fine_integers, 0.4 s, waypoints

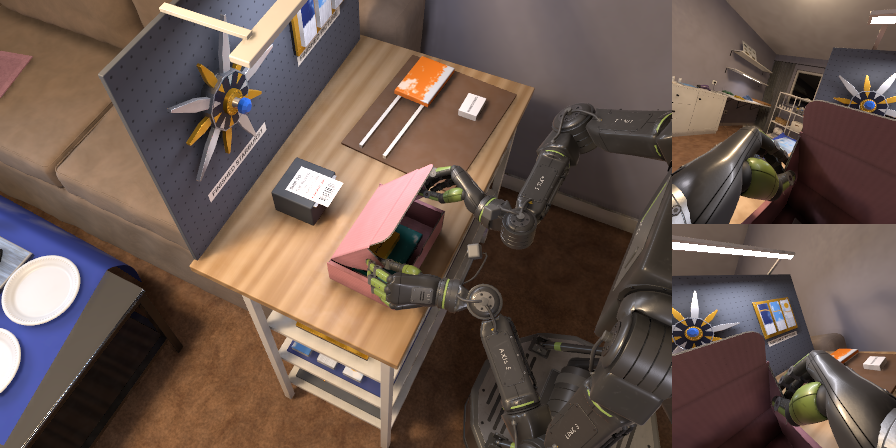R 510 -49 152, 87 31 -39, 46 -80 38, 2, tips 18 39 124, 20 61 128, 4 51 125, -12 50 121, -28 49 109. L 505 156 141, 87 -32 -38, -46 -80 -38, 2, tips 18 -41 124, 21 -64 128, 4 -53 125, -13 -51 121, -28 -50 110. Base. Camera 212 681 1222, 32 -44 -84, -86 -51 -6
51010,-4898,15155,23921,9667,17075,166,1794,3905,12409,2050,6083,12771,413,5058,12471,-1217,5018,12106,-2754,4908,10940,50503,15627,14118,-23891,9757,-17197,197,1806,-4125,12362,2057,-6358,12794,431,-5286,12472,-1261,-5102,12112,-2803,-5027,10961,0,0,0

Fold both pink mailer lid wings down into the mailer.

49415,-5201,12727,21477,9797,19055,0,1272,4331,12262,2058,4684,12353,425,4972,12433,-1215,5012,12107,-2746,4904,10941,48989,16114,10944,-21366,9778,-19377,0,1248,-4575,12176,2060,-4839,12390,433,-5243,12484,-1263,-5107,12116,-2787,-5102,10958,-3,-3,-1
